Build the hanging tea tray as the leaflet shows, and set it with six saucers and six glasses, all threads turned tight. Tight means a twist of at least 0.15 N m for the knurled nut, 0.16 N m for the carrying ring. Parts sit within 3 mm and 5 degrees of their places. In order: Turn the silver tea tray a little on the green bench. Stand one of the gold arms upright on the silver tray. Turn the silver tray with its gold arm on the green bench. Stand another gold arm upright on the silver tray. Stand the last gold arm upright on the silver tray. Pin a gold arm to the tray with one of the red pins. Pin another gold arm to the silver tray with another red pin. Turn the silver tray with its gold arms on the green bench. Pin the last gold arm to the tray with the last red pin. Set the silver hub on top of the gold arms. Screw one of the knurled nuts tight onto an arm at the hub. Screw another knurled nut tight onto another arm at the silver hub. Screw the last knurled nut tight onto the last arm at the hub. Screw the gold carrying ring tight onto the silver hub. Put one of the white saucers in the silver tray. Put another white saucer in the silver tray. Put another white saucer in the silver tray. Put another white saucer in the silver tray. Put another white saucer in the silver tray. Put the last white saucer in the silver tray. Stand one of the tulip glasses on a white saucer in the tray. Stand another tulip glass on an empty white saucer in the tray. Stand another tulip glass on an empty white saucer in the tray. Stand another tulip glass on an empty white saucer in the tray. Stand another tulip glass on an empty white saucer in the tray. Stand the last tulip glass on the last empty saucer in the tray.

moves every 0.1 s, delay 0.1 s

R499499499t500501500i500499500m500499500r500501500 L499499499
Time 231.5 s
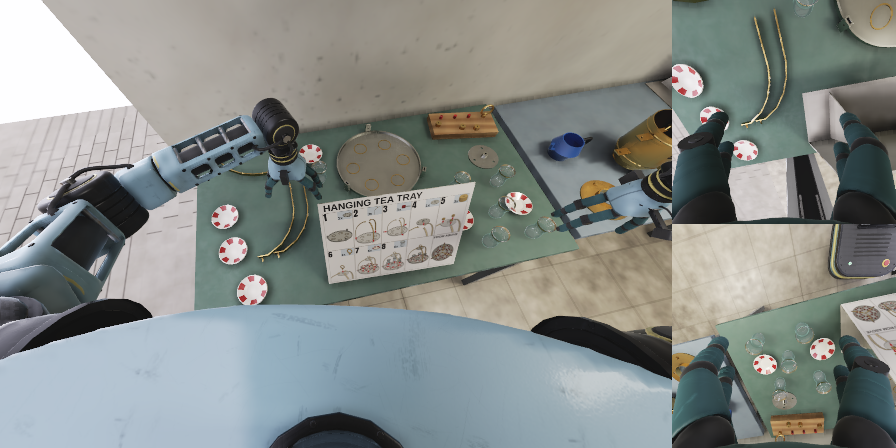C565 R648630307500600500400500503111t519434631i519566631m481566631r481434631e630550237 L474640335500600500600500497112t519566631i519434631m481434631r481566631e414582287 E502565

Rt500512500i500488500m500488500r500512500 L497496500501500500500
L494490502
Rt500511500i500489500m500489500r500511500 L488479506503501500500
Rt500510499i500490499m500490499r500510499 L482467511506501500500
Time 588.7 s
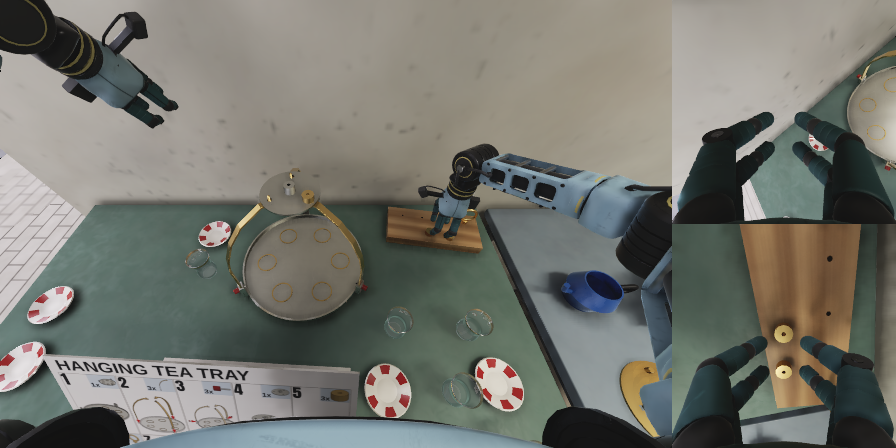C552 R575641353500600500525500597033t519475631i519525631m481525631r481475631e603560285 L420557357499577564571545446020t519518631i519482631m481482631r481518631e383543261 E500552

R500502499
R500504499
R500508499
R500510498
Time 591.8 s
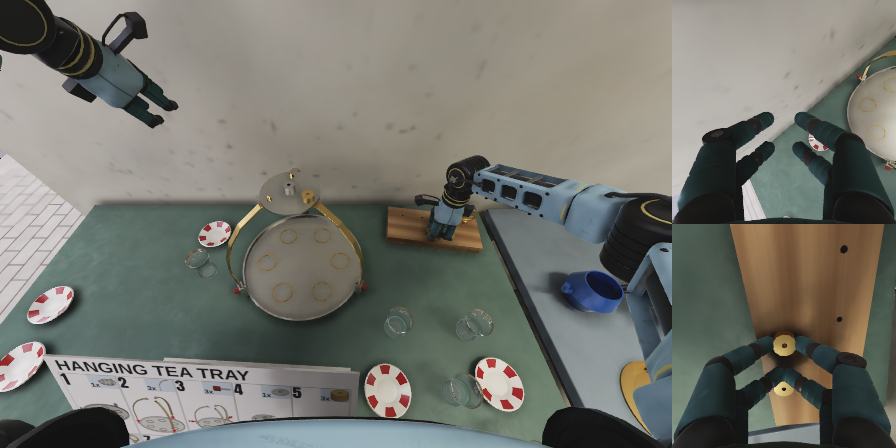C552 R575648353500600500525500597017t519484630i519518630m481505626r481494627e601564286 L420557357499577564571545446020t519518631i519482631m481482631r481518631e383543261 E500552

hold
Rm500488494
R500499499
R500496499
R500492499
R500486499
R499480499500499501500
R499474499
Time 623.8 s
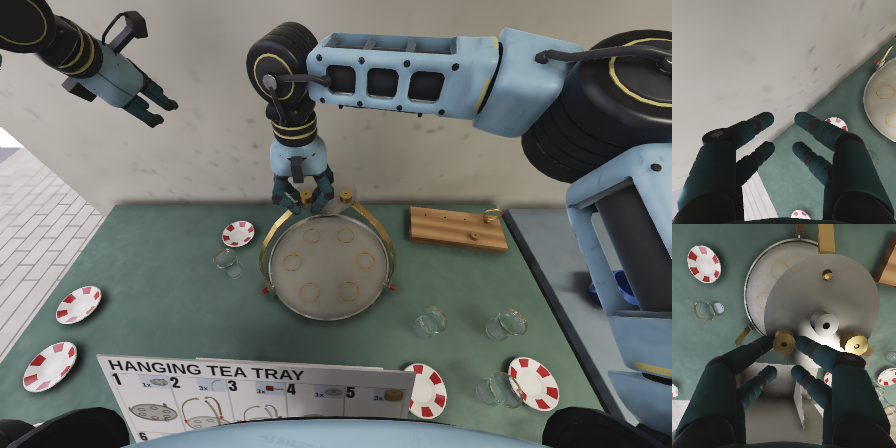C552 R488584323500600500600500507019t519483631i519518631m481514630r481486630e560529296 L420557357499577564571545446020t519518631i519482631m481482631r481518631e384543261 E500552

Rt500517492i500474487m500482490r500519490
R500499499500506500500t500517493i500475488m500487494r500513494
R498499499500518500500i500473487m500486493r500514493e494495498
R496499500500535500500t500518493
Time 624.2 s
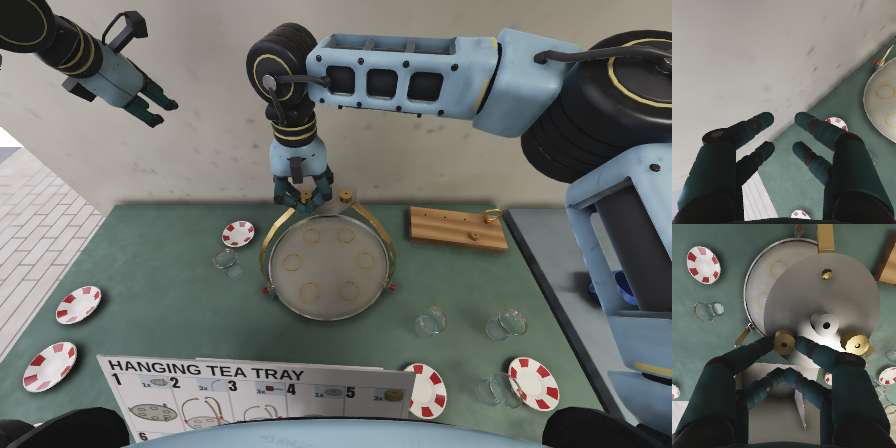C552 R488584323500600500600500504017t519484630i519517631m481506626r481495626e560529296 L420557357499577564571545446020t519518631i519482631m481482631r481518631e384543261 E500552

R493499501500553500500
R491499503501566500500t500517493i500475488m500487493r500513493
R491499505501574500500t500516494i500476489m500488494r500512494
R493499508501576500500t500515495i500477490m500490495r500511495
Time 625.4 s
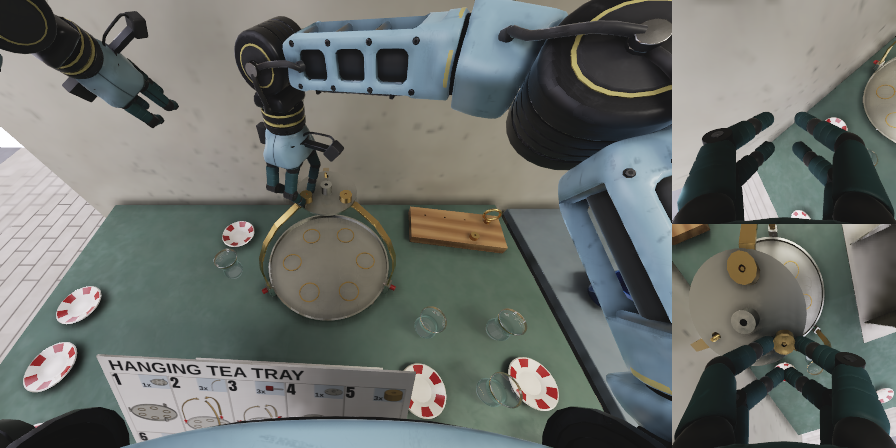C552 R484585330501600499454500411017t519483631i519517631m481506627r481494627e550522292 L420557357499577564571545446020t519518631i519482631m481482631r481518631e383543261 E500552

hold
R501499499t500509497i500486495r500502499
hold
R501499499501498500500t500507498i500490496m500498499r500502499
R500499497501488500500t500502499i500497499m500499500r500501500
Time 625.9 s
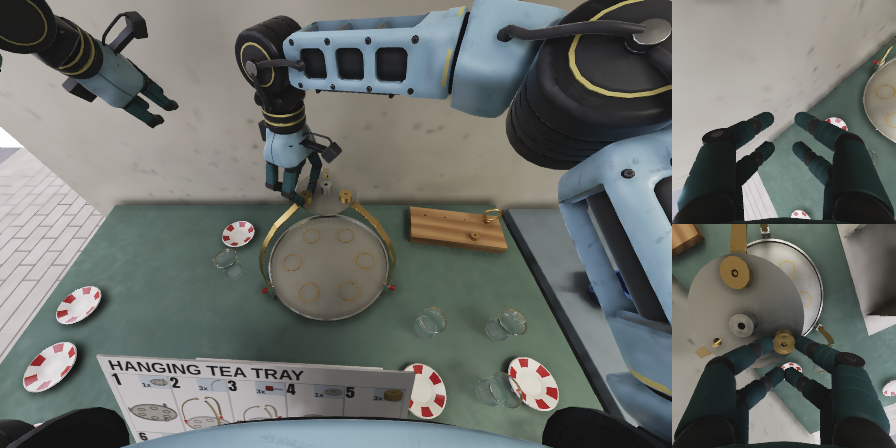C552 R484585330501600499450500414018t519483631i519517631m481507627r481493628e550522292 L420557357499577564571545446020t519518631i519482631m481482631r481518631e383543261 E500552

R499499495500474500500t500499500i500501500m500501500r500499500
R499499492500455500500t500497500i500503500m500503500r500496500
R500500489500440500500t500495500i500505500m500505500r500494500
R502500487500429500500t500494500i500506500m500511502r500489502
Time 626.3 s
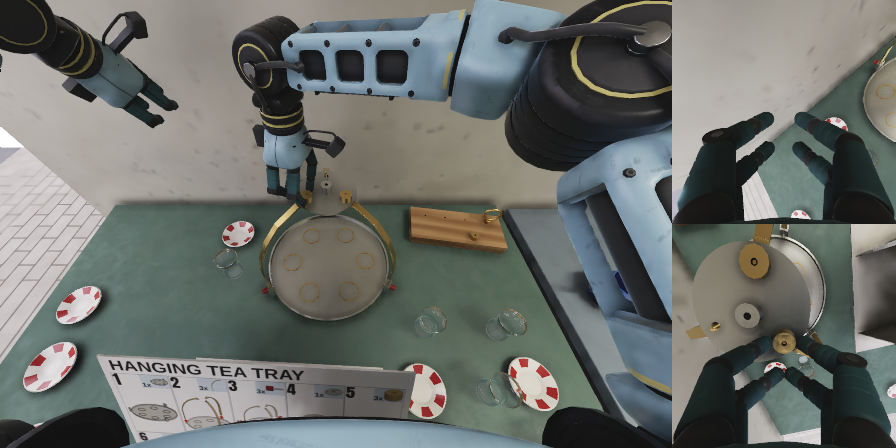C552 R483584329501600500479500402023t519481631i519520631m481508627r481491628e550523292 L420557357499577564571545446020t519518631i519482631m481482631r481518631e384543261 E500552

R504500487500425500500t500497500i500503500m500512503r500489503
R506499488500424500500i500501500m500510503r500490503
R508500489500423500500m500507502
R510499491500423500500r500496501e514507504
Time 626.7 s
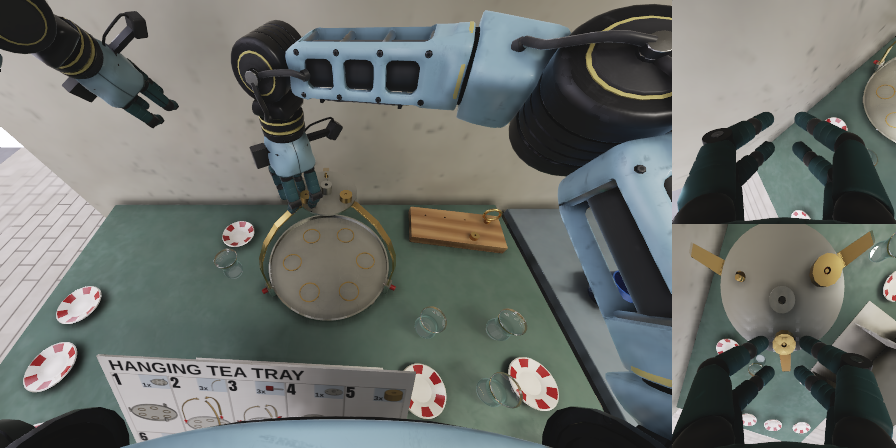C552 R484584325501600500559500419031t519477631i519524631m481520630r481480631e554525294 L420557357499577564571545446020t519518631i519482631m481482631r481518631e384543261 E500552

R511500493499425500500e514507503
R511499495499435500500
R509499496499449500500
R506499498500468500500
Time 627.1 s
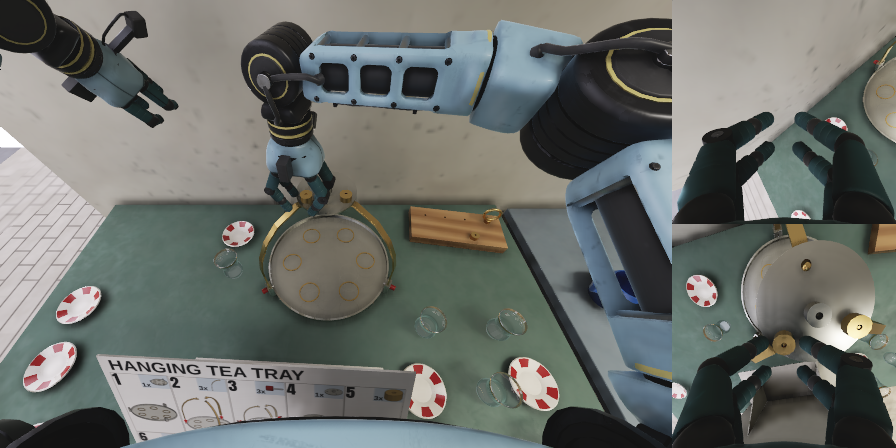C552 R487584323500600500599500486031t519477631i519524631m481522631r481478631e558527295 L420557357499577564571545446020t519518631i519482631m481482631r481518631e384543261 E500552

hold
R502500499500494500500
hold
hold
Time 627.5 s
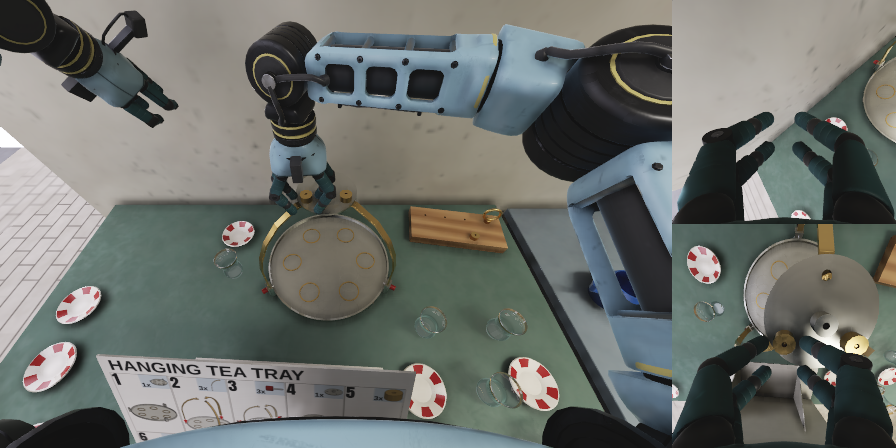C552 R488584323501600500600499506031t519477631i519524631m481522631r481478631e560528295 L420557357499577564571545446020t519518631i519482631m481482631r481518631e384543261 E500552

hold
Rt500505500i500495500m500495500r500505500
hold
Rt500505500i500495500r500505500
Rt500504500i500495500m500496500r500504500
Rt500507497i500488496m500489496r500511496
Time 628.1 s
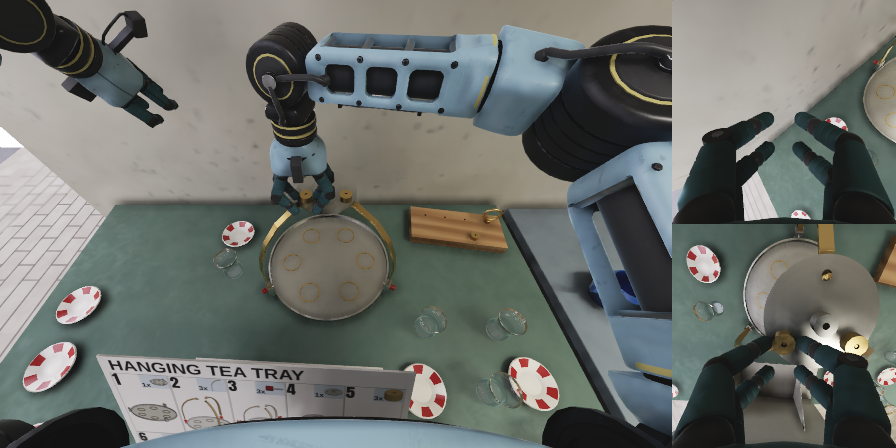C552 R488584323501600500600499506022t519481631i519520631m481518631r481482631e560528295 L420557357499577564571545446020t519518631i519482631m481482631r481518631e384543261 E500552

Rt500517493i500474488m500476489r500525488
R500499499500506500500t500522489i500466481m500469482r500531482
R498499499500518500500t500519491i500470484m500480488r500521488
R496499500500535500500t500519492i500472485m500484491r500516491
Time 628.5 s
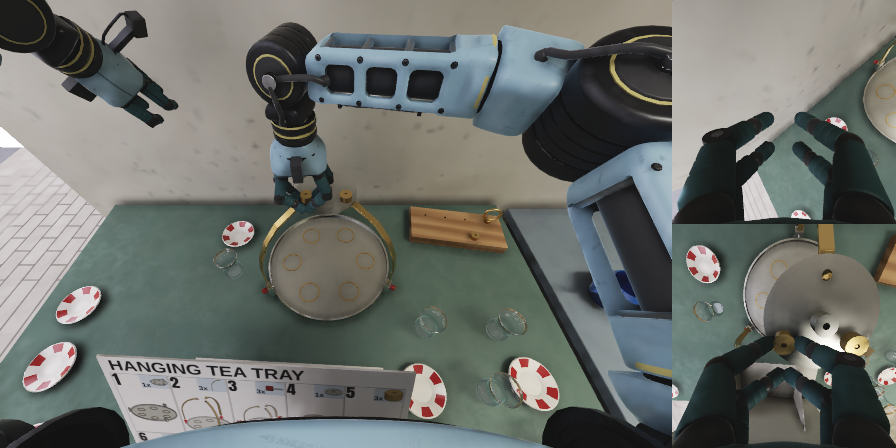C552 R488584323501600500600499505017t519484630i519517631m481506626r481495626e560528295 L420557357499577564571545446020t519518631i519482631m481482631r481518631e384543261 E500552

R493499501501553500500t500517493i500474487m500486493r500514493
R491499503501566500500t500516494i500475488m500488494r500512494
R491498505501574500500t500515494i500476489
R493498507501576500500t500515495i500477490m500489495r500511495
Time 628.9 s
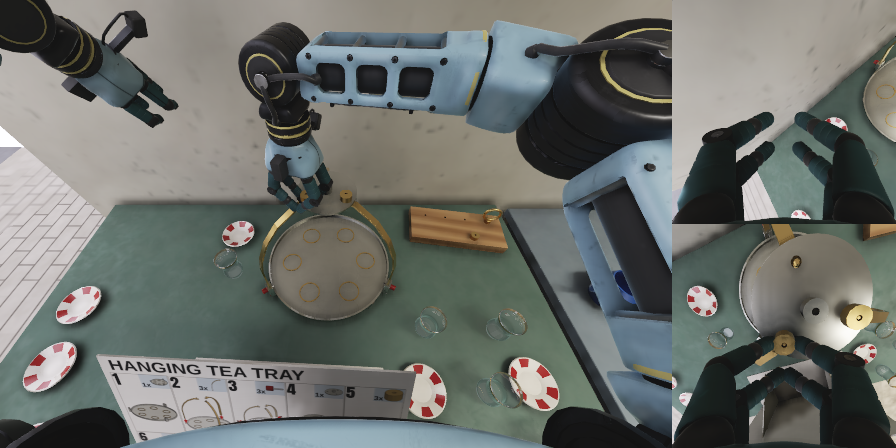C552 R486585324501600500590499457017t519484630i519517631m481506627r481495627e557527295 L420557357499577564571545446020t519518631i519482631m481482631r481518631e384543261 E500552

R494499509501577500500t500514495i500478490m500490495r500510495e485491494
R497499510501577500500t500513495i500479491m500491496r500509496
R499498511501577500500t500512496i500480492m500493497r500507497
R501499510501570500500t500511496i500482493m500494497r500506497
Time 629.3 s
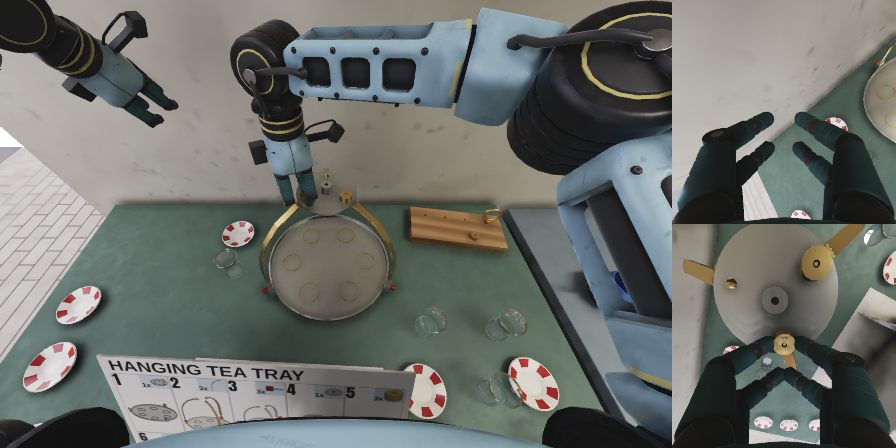C552 R484585326501600500526499404017t519484630i519517631m481506627r481495627e552524293 L420557357499577564571545446020t519518631i519482631m481482631r481518631e384543261 E500552

R503499508501559500500t500510497i500483494m500495498r500505498
R503499505500542501500i500484494m500496498r500504498
R502499503500524500500t500509497i500485495m500497499r500503499
Rt500508497i500487495m500498499r500502499
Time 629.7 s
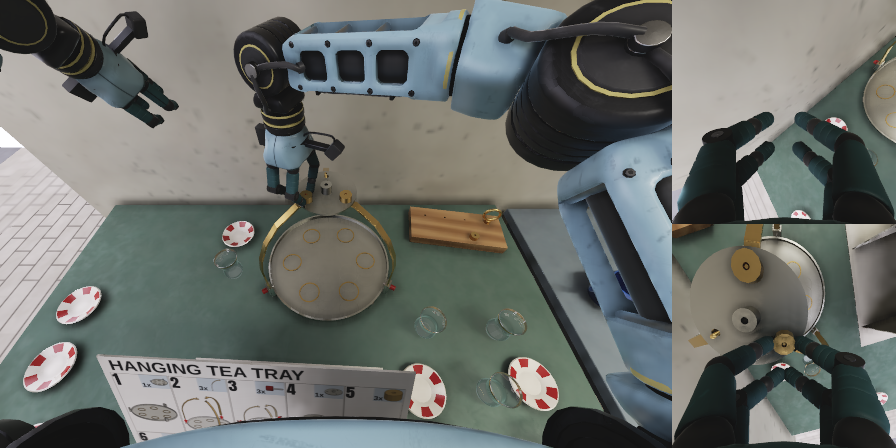C552 R484585329501600500463500407018t519483631i519517631m481506627r481494627e550523292 L420557357499577564571545446020t519518631i519482631m481482631r481518631e383543261 E500552

Ri500488496m500499500r500501500
R501499499t500507498
Ri500489496m500499500r500500499
R501499498501498500500t500505498i500492497m500500499r500500499
R500499497500488501500t500502499i500497499m500499500r500501500
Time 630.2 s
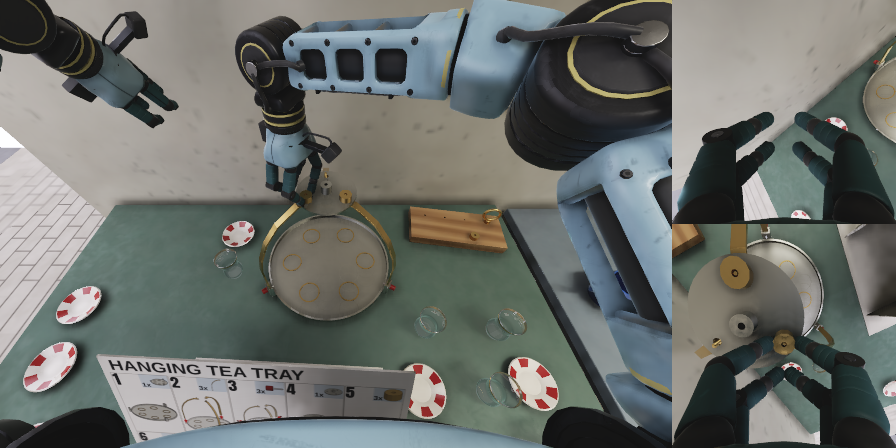C552 R484585330501600499450500414018t519483631i519517631m481507628r481493628e550523292 L420557357499577564571545446020t519518631i519482631m481482631r481518631e383543261 E500552

R499499495500474501500t500499500i500501500m500501500r500499500
R499499492500455500500t500497500i500503500m500503500r500497500
R499499489500439500500t500495500i500505500m500505500r500495500
R501500487500429500500t500494500i500506500m500511502r500489502
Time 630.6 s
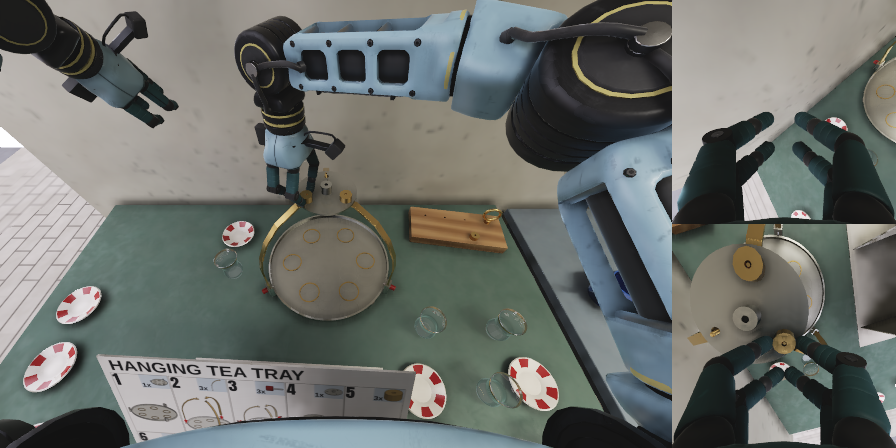C552 R483584329500600499471500404022t519481631i519520631m481508628r481492628e551523292 L420557357499577564571545446020t519518631i519482631m481482631r481518631e383543261 E500552

R504499487500425500500t500497500i500503500m500511503r500488503
R507500488500424500500m500510503r500490503e512505503
R509500489500423500500i500499500r500493502
R510499491500423500500m500504501
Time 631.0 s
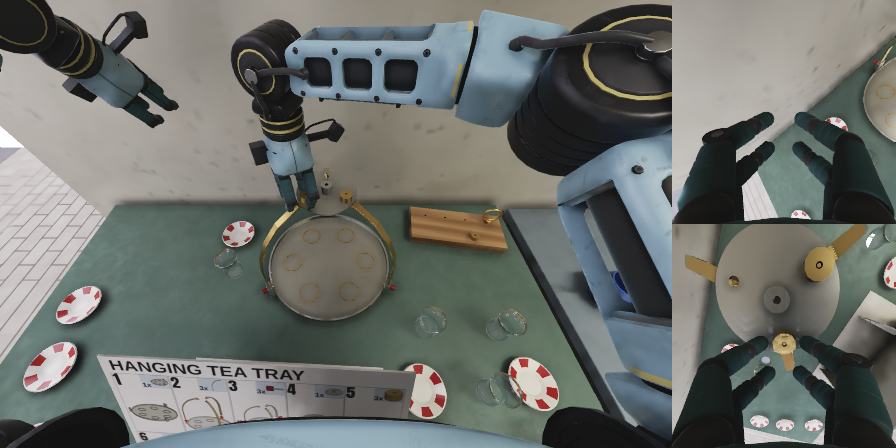C552 R484584325501600500550500413031t519476631i519524631m481519630r481481630e554525294 L420557357499577564571545446020t519518631i519482631m481482631r481518631e384543261 E500552

R511499492500425500500
R511499495500435500500
R509500497500449500500
R506500498500468500500
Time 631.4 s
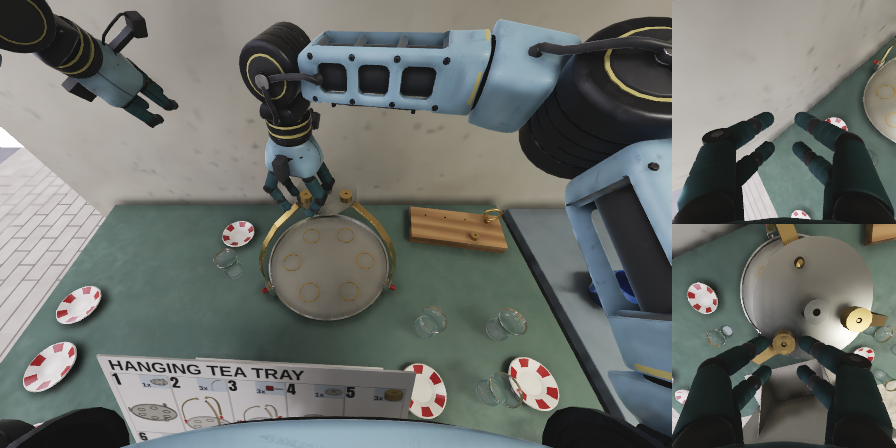C552 R487584323501600501598500478030t519477631i519523631m481522631r481478631e558527295 L420557357499577564571545446020t519518631i519482631m481482631r481518631e384543261 E500552

hold
hold
hold
hold
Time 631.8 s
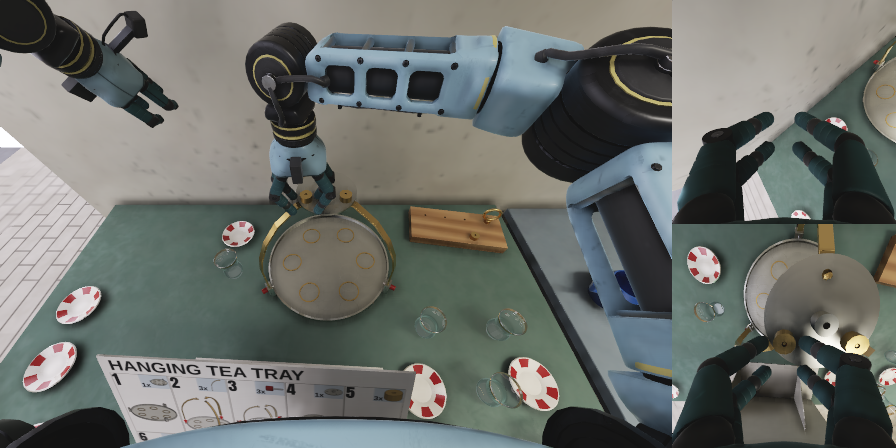C552 R488584323500600501600500506030t519477631i519523631m481523631r481478631e560528296 L420557357499577564571545446020t519518631i519482631m481482631r481518631e384543261 E500552

hold
Rt500505500i500494500m500494500r500505500
hold
Rt500505500i500494500r500505500
Ri500498500m500499500r500502500
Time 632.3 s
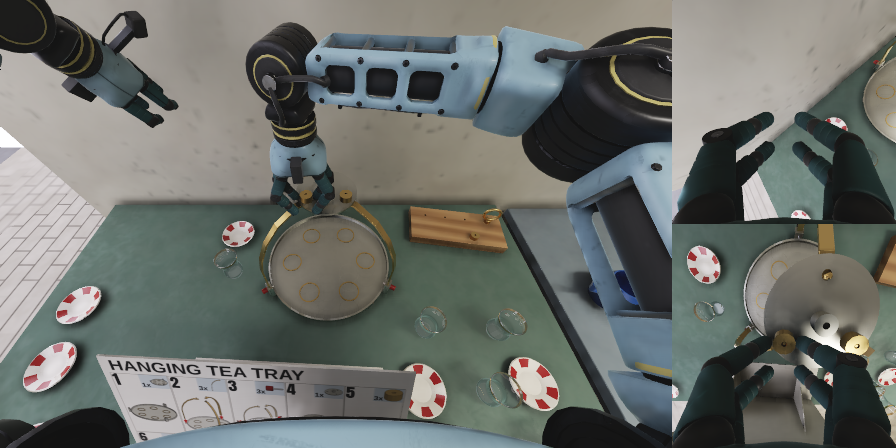C552 R488584323500600501600499506022t519481631i519519631m481518631r481481631e560528296 L420557357499577564571545446020t519518631i519482631m481482631r481518631e384543261 E500552

Rt500506498i500488496m500489496r500511496
Rt500515493i500476488m500477489r500523489
Rt500520490i500468482m500470483r500530483
R501499499t500518492i500471485m500480489r500520489
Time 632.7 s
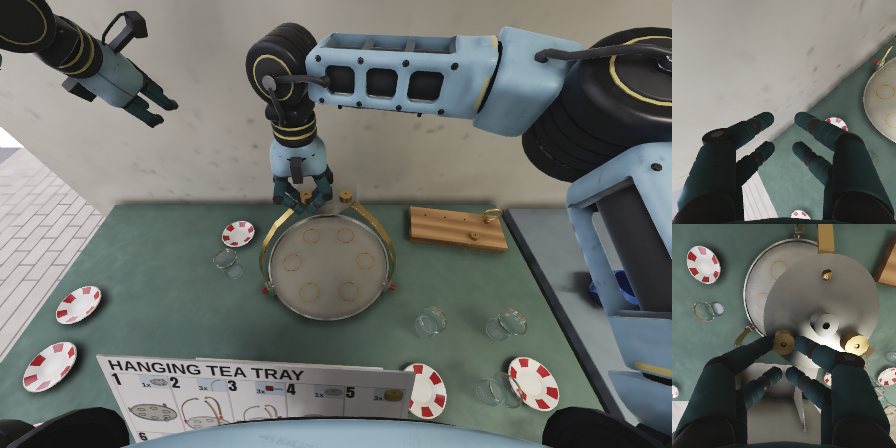C552 R488584323501600501600499506017t519483630i519517631m481506627r481494627e560528296 L420557357499577564571545446020t519518631i519482631m481482631r481518631e383543261 E500552

R500498499500506500500r500516492
R498498499500517500500i500472486m500485492r500515492
R496499500500535500500
R493499501500553501500t500517494i500473487r500514493
